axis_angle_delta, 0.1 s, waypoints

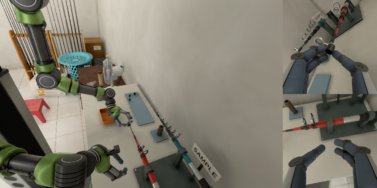R 482 -181 177, 61 16 -78, 28 -96 2, 20, tips 0 -19 145, 12 18 146, -12 17 147. L 493 127 80, 79 -60 -9, -42 -43 -80, 10, tips 0 13 145, 12 -16 147, -12 -11 145. Base. Camera 512 -446 747, 5 79 -61, 100 0 9

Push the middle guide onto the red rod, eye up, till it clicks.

right position: 0.0 0.0 0.0; gripper: 2.0; thumb: 0.0 0.0 0.0; index: 0.0 0.0 0.0; middle: 0.0 0.0 0.0
left position: 1.6 -3.9 0.1; rotation: 0.22 -0.97 0.00 7.2; gripper: 0.0; thumb: 0.0 -0.2 -0.1; index: 0.0 0.6 -0.2; middle: 0.0 0.0 0.0
base: 0.0 0.0 0.0
